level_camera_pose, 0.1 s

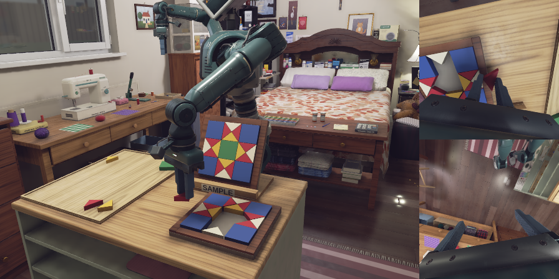R -237 81 1736, 0 100 0, 4 0 -100, 110. L -75 385 760, 0 100 0, -63 0 77, 27. Base. Camera 461, -1 31 95, 100 3 0
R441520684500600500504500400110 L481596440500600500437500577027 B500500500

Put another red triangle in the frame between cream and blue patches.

L490596429500600500426500567021
